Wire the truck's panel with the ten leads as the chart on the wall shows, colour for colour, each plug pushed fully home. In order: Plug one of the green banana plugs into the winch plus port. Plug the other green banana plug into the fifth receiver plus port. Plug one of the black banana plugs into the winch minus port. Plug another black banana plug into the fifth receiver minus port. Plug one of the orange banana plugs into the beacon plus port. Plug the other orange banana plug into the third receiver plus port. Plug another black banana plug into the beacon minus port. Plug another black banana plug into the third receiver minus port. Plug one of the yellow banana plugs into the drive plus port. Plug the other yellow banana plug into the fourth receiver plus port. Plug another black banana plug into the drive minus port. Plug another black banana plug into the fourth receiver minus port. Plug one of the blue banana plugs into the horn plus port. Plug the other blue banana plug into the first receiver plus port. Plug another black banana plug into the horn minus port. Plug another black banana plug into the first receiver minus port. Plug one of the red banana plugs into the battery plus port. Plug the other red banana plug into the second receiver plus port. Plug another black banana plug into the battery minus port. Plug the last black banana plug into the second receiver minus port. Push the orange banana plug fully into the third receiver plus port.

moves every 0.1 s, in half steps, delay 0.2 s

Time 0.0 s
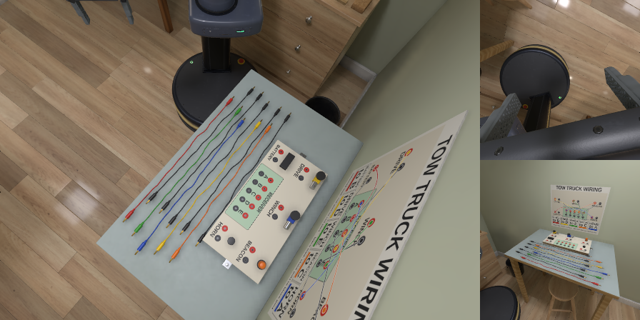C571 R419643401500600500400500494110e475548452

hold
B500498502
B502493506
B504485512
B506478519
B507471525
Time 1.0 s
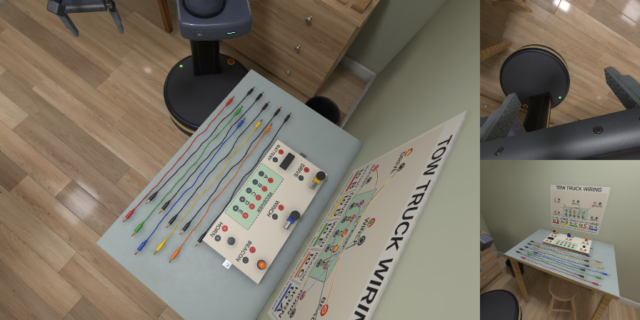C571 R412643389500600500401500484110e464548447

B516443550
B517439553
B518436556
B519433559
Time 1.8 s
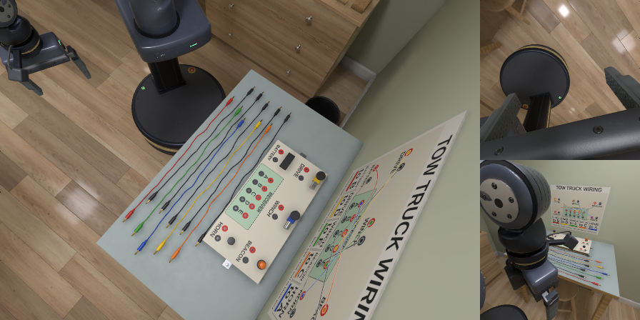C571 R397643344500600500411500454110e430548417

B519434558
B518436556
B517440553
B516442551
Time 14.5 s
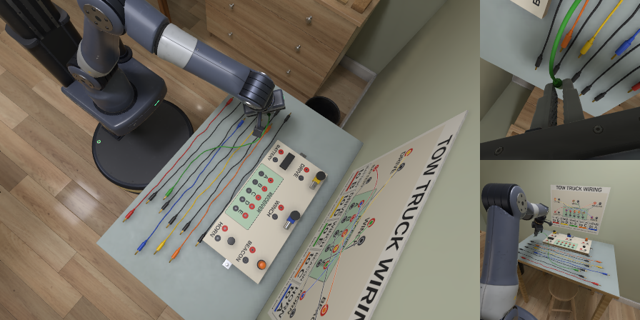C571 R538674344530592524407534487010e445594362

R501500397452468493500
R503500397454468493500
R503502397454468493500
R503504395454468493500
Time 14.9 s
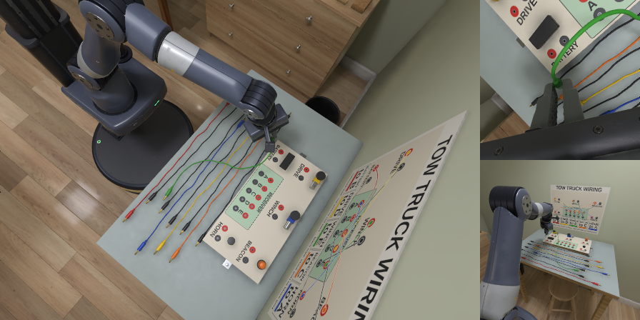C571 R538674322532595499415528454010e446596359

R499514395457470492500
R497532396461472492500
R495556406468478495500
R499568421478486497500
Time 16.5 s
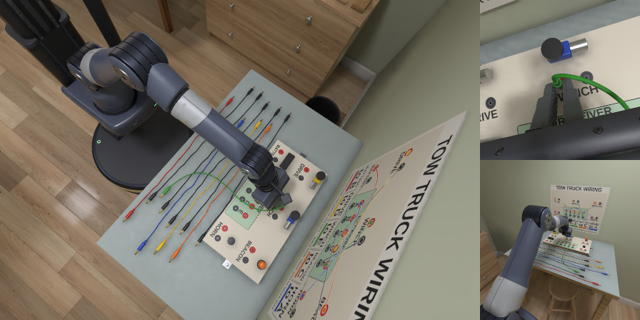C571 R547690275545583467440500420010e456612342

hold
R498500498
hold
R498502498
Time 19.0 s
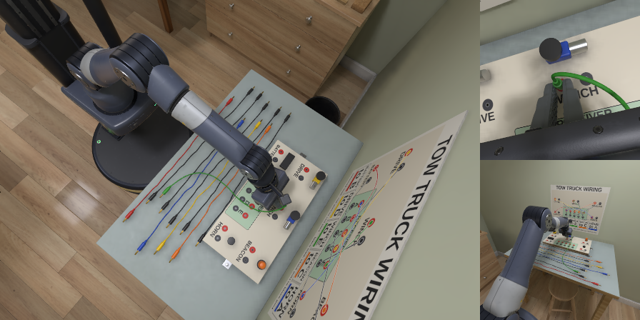C571 R547691275545583466440500420010e456613341

R496508497
R494508499
hold
R492508501
hold
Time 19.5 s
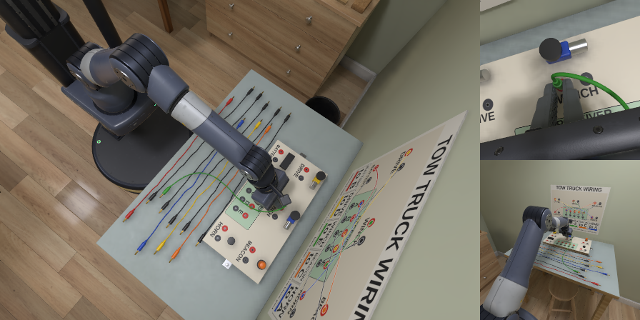C571 R547691275546582467440501420010e456613341

R492510501
R492508503
R493508505
R497510504
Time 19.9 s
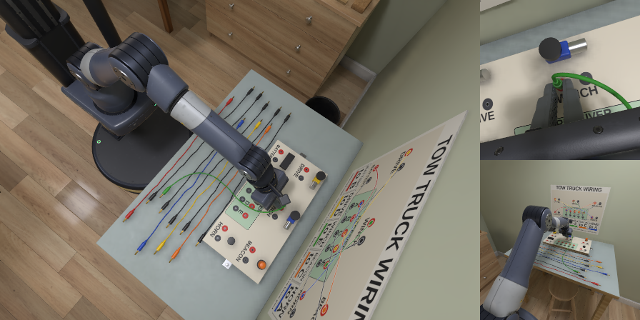C571 R547691275546582466440501420010e456612341

hold
R502508502
R504508503
R506510503
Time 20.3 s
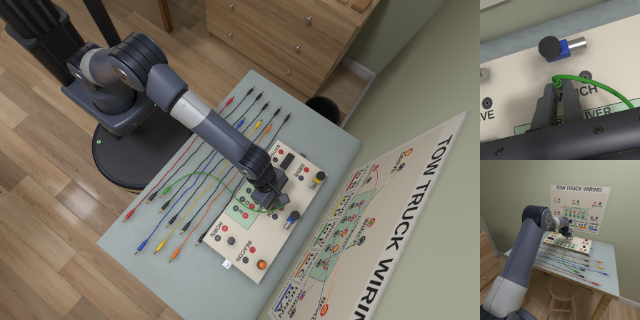C571 R546691275546582466440500420010e456612341

R504508503
R504508501
hold
hold
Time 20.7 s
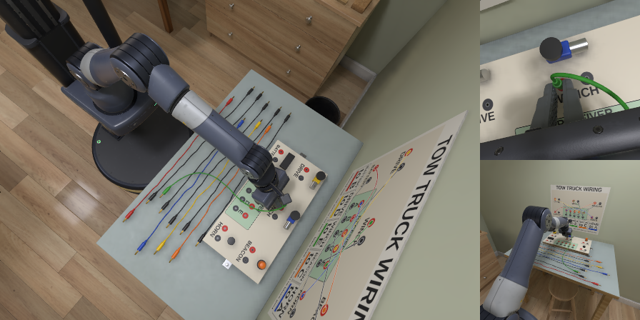C571 R547691275545583466440500420011e457613341

R498508502
R498508502
hold
R498508502502502500500
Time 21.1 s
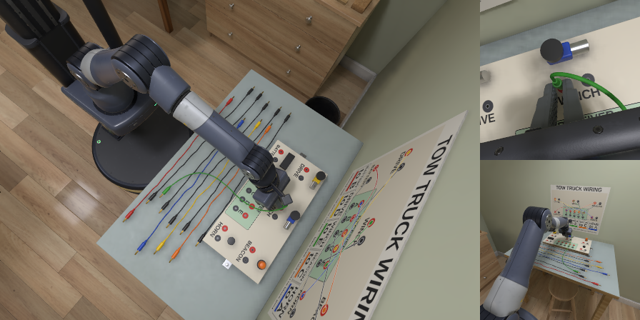C571 R548692275545582466440500420011e457613341

R498506502
R498506502502500502500
R498506502
R498508502502500502500
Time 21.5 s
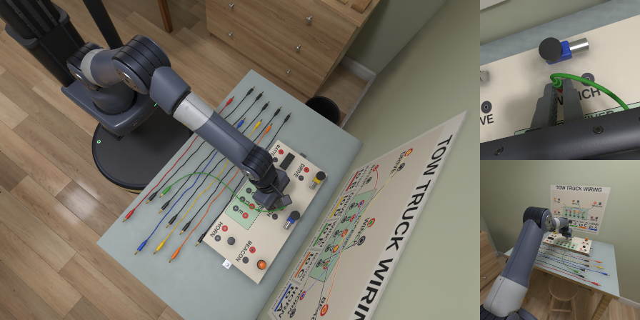C571 R548693275545583466439500421011e457614341

R498508502502502502500
R498510502501502504500
hold
R497506504502500502500
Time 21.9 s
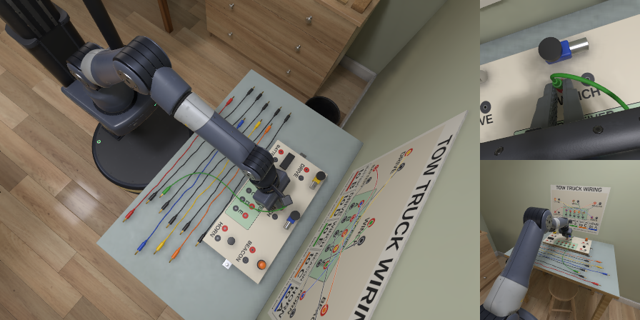C571 R548693275544583466439500421011e458614341

R496506501
R496508501504500503500
hold
R496510501501500504500
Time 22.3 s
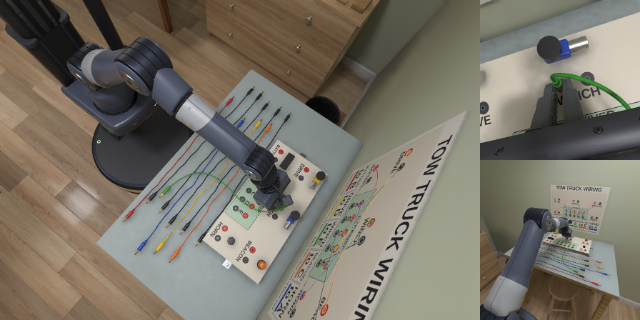C571 R548694275543584466438499421010e458615341

hold
hold
hold
R498498500500500500500
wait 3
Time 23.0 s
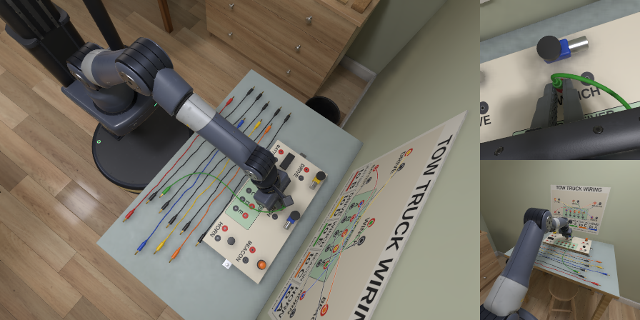C571 R548694275542584466439499421010e458615341

hold
hold
R498498500500500500510
R498498500500500500509
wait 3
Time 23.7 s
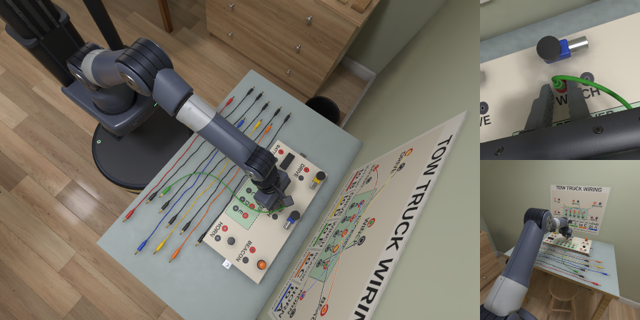C571 R548694275542584466439499421019e458615341

R502500498499498496500
R507502497499496494500
hold
R500498498500500498500
hold
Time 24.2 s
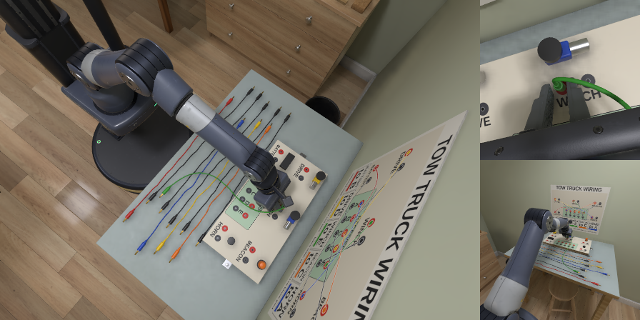C571 R548694274544583466440500420019e458615340

R498498500500500500481
hold
hold
hold
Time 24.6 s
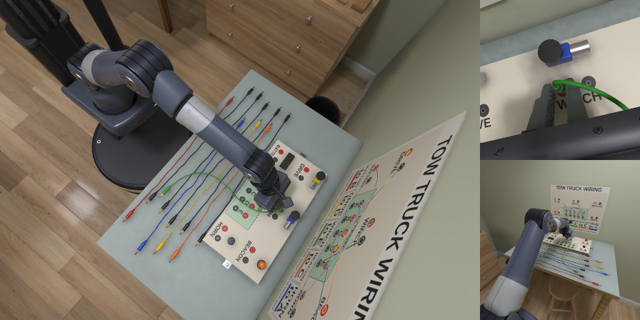C571 R549694274545583467440500420012e458615340

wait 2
R500500502
R500504502
R498508502
R498514502502500500500
R498518502504500503500
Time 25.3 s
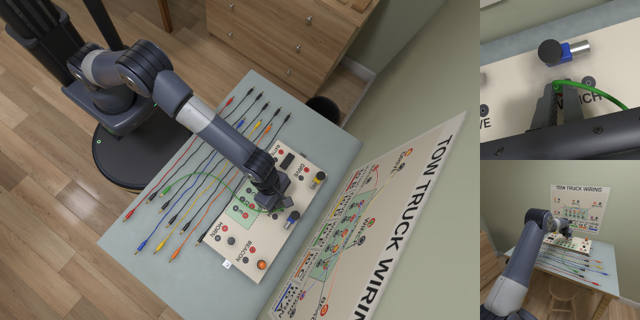C571 R549694274544583466440500420011e458616340

R498522502
R498526502
R497528504503500505500
hold
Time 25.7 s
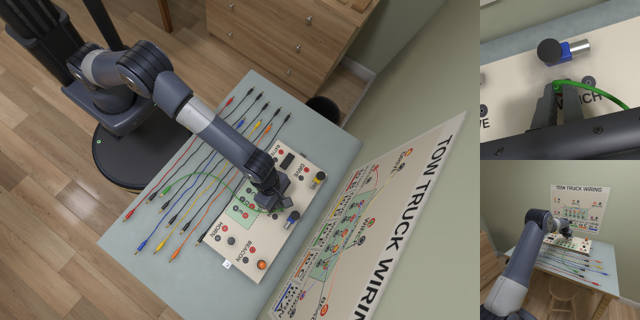C571 R549695274545583466440500420011e458616340

R497518504
R497510504504500503500
R498502502502500500500
R498498502
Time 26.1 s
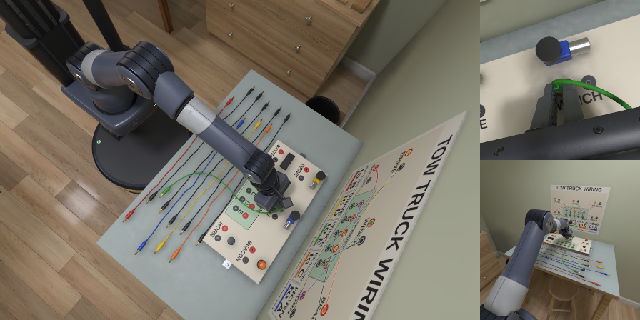C571 R549696274544583466440500420010e459616340

R500494502500500500500
hold
hold
R500496502
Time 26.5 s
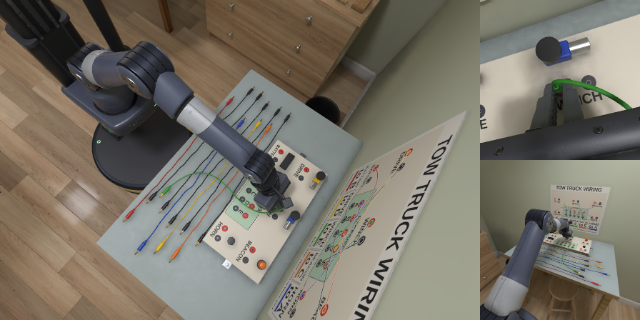C571 R549696274544583466439500420010e459616340

R498498500500500500510
R498498500500500500509
hold
hold
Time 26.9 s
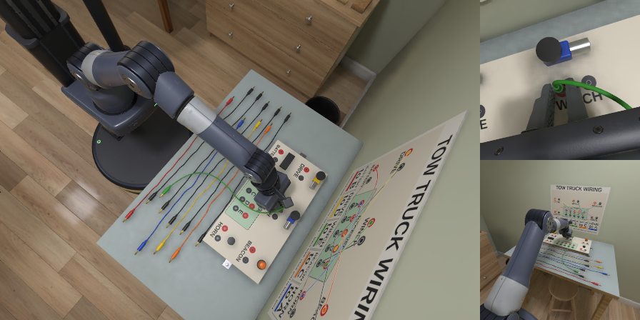C571 R549696274544583466439499420020e459616340

R498498500
R498492502500500498500
R500486502
R498488502
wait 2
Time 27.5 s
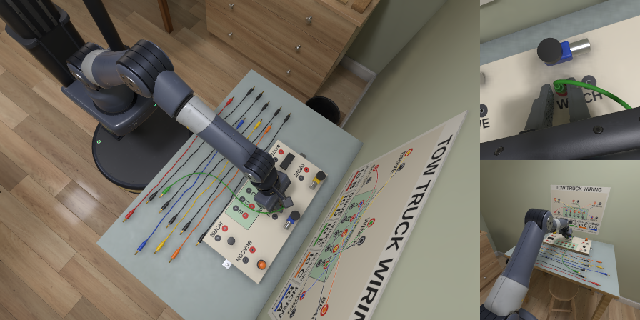C571 R549695274544583466439500420019e458616340

R500498500500500498481
hold
hold
hold
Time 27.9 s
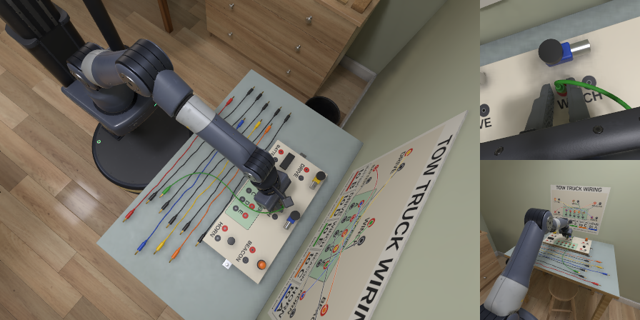C571 R549694274545583466439501420014e458615340

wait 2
R498500502
R498504502500498500500
R498510502
R498516502502500502500
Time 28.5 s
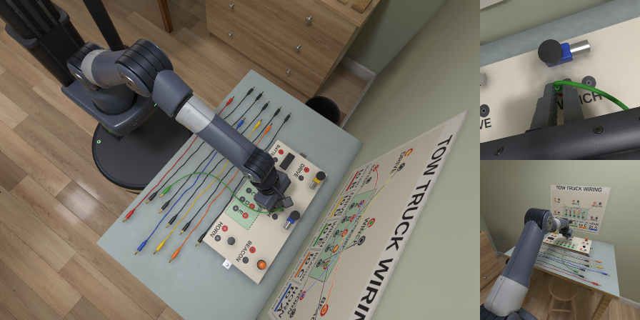C571 R549694274545583466439500420011e458615340

R498520502503500505500
R498526502
R498530502503500505500
R498532502505500505500
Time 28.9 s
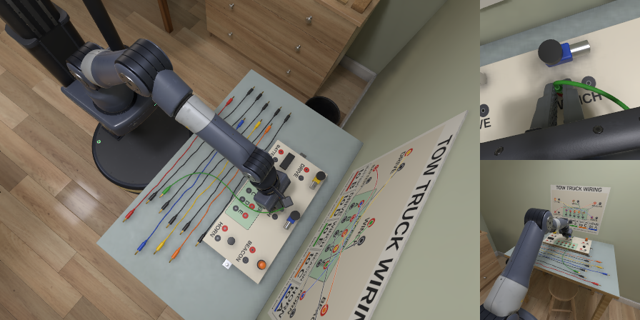C571 R549694274545583466440500420010e458616340

R497530504
R497528504
R497520504503500505500
R498512502502500502500
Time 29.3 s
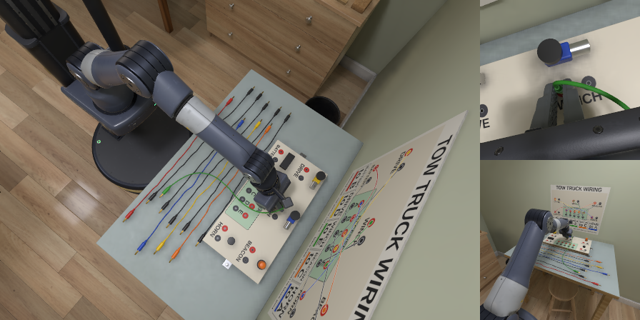C571 R549695274545583466440500420011e458616340

R498506502
R498504502502500500500
R498502502
hold
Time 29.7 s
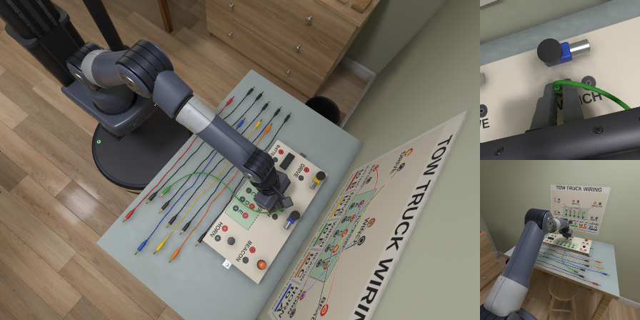C571 R549695274545583466440500420010e458616340

hold
R498500502500500500500
R498498500500500500511
hold
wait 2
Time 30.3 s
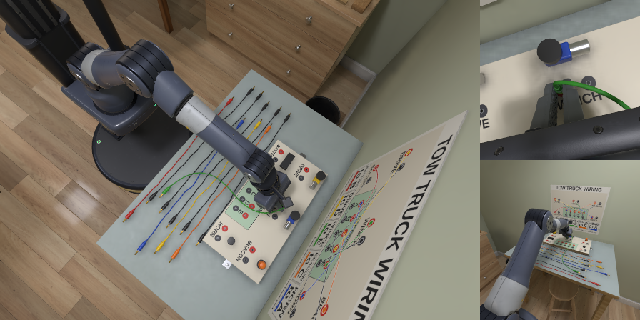C571 R549695274545583466440500420015e458616340

R498496502
R491482505
R484466510498498502500
R477446517498492512500
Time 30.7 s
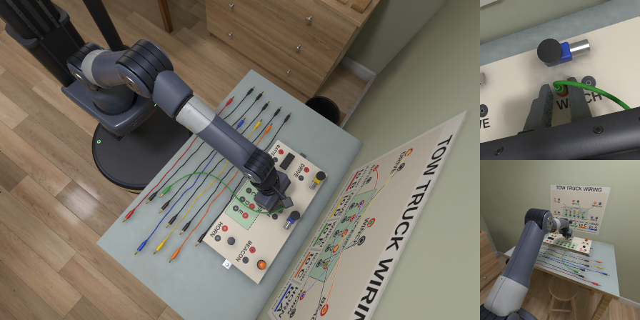C571 R548694274545583466440500420021e458616340

R470432524498484526500
R464420525497476536500
R456418524494470544500
R442430524495468546500
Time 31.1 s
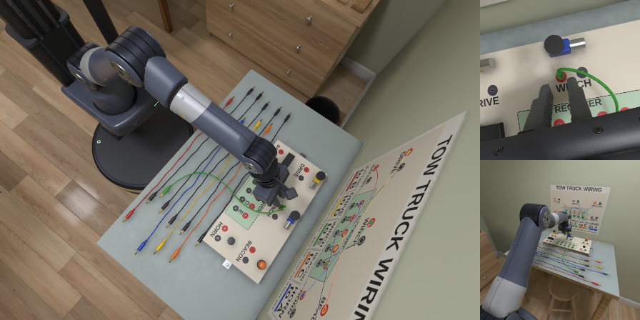C571 R543682278536588468447491415021e455610343

R428442522495468548507
R413460516495468546500
R401476514496470544500
R391488511496472542500
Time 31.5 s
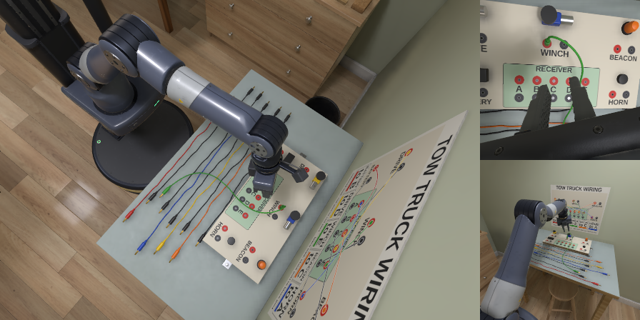C571 R530668283513595470475474407028e453606346

R390496508496474542500
R388500506496474540500
R390500506496474540500
R388498508496474540500
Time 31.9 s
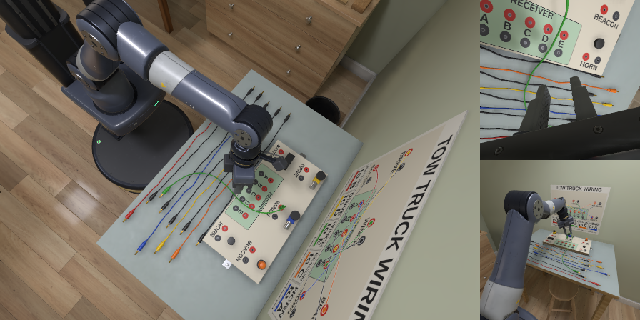C571 R508666285490594468503468405028e446599350

R390500506497474538500
R390500506495474538500
R392500507494474540500
R392504509496474542500
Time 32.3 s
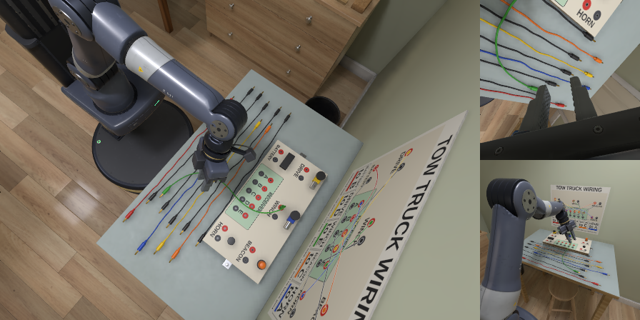C571 R484666286472588461531470410028e436591356

R394512507496472542500
R406532507496470544500
R426554506495470546500
R457576502496472542500
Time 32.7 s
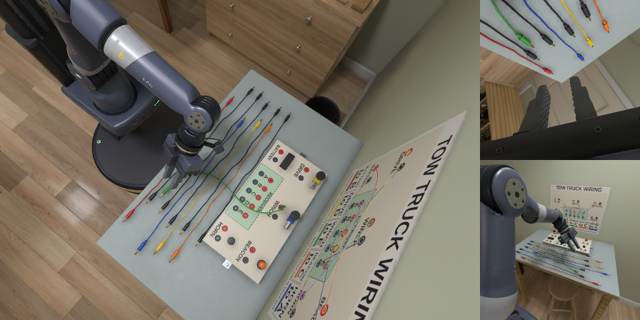C571 R462668288456575450556480420028e428586361

R484586502495476536500
R496580501497484524500
R498570502498490514500
R498552500
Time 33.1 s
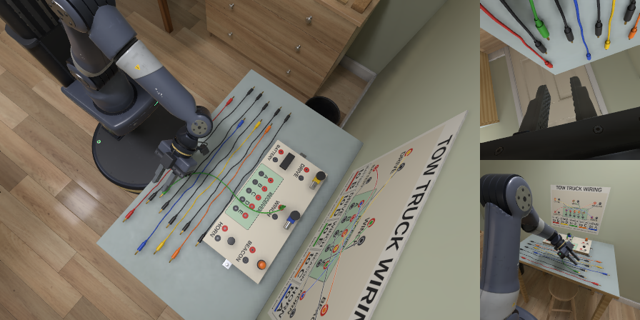C571 R454685288447558438574497433028e434589358

R498536500
R498516500
hold
hold
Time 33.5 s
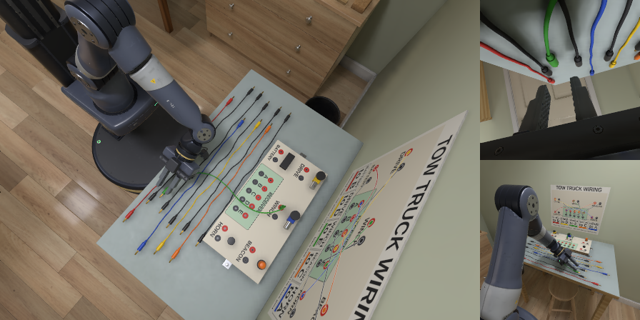C571 R454695288447556437576500435028e442595354

R498500502500500500487
R500504502
R500508502
R500510502502502500500
R500510502
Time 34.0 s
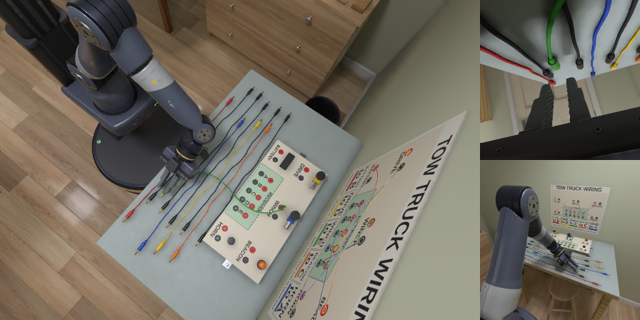C571 R454696289447556437576500435016e443595354

R500510500
R498510500
R498510500
R498512500
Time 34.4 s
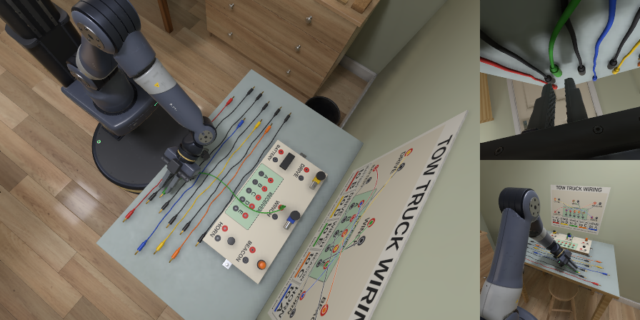C571 R455698289446556438576500435015e444597353

R500512500
R498510502
R498510502
R498510500
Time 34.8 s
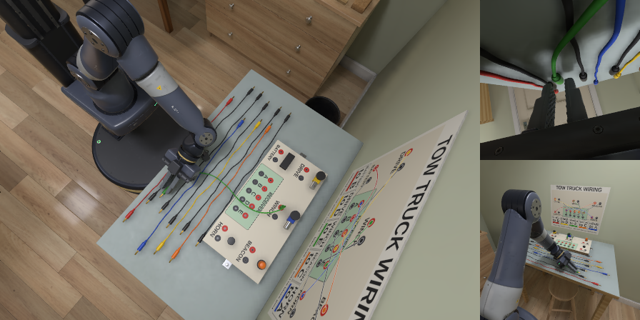C571 R455701289446556438576500435015e446598352

R500510500
R498498500
R498498500
hold
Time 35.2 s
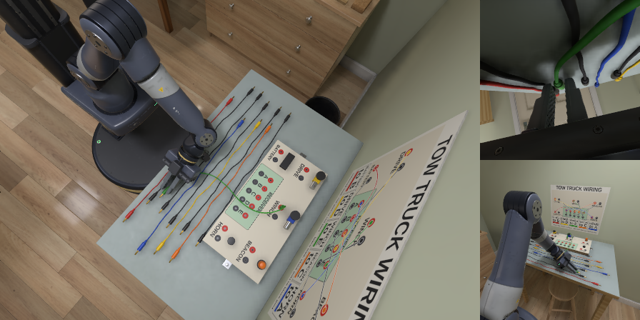C571 R454702289446556437576501435016e447599351

hold
hold
hold
R500500500500500500485
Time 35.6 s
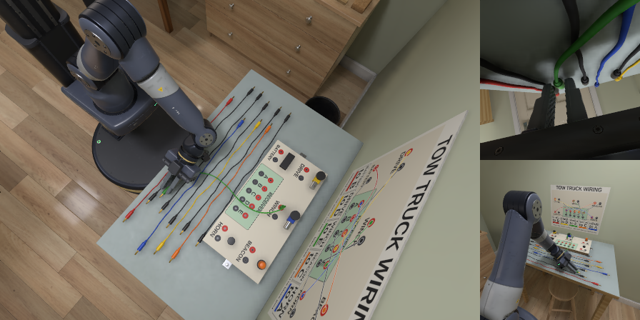C571 R454702289446556438576500435015e447599351

hold
hold
hold
hold
hold
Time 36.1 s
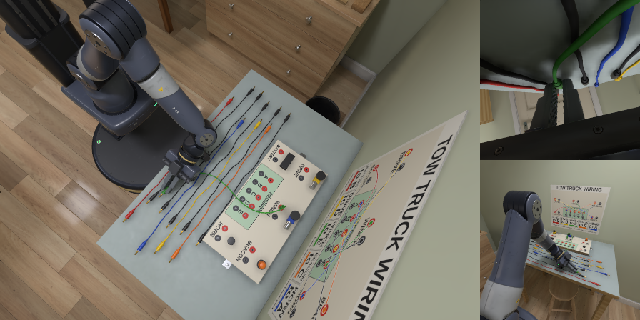C571 R455702289446556438576501435011e447599351

hold
hold
hold
hold
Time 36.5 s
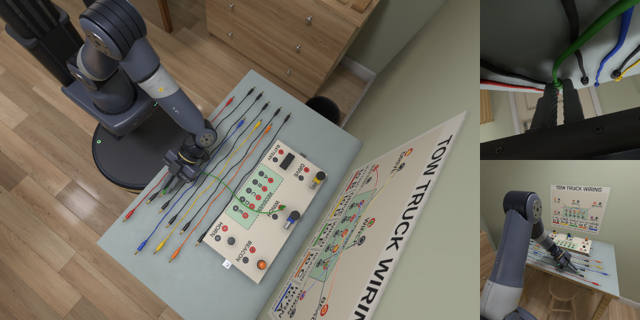C571 R455702289446556438576501435010e447599351

hold
hold
R498480500
R500458498500500498500
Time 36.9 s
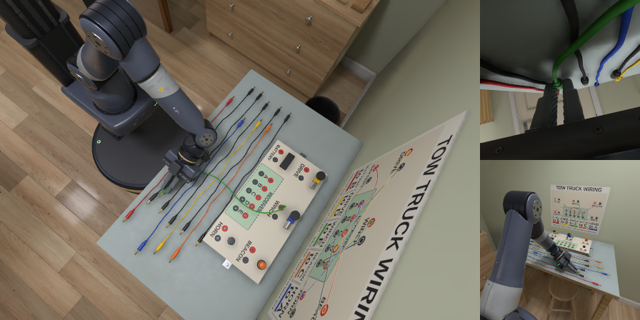C571 R455702289446556438576501435010e447599351

R507436493501504492500
R518418484502510484500
R528406476505516477500
R533400470506518473500
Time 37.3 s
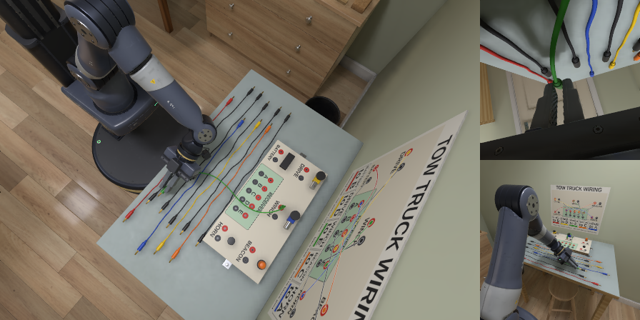C571 R456692288447559439574498433010e442595354

R535396469506518471500
R535396469506518471500
R535396467508518471500
R537400467507518469500
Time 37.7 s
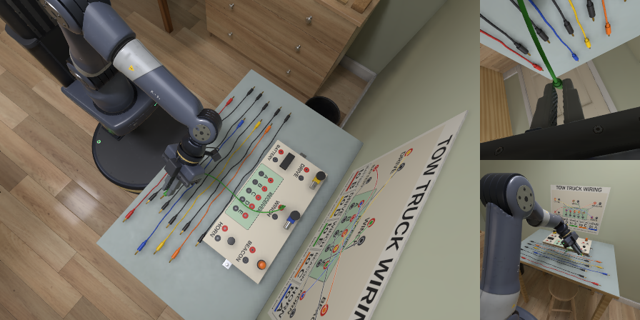C571 R463670281453572449563487423010e432589357

R544404464503518462500
R550410461500518456500
R559420458498520447500
R567432453494520441500
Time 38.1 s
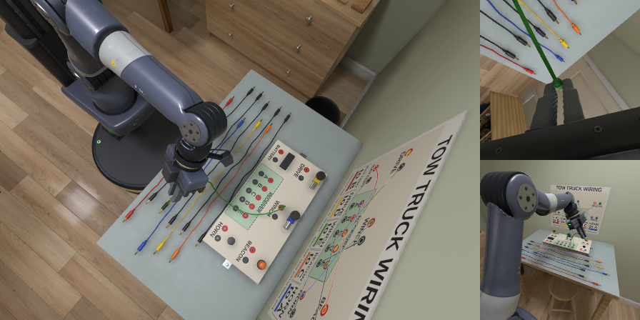C571 R473648274468585458547476415010e429588355

R578444449495518437500
R582456447497518435500
R585464446497516435500
R586468448497514435500
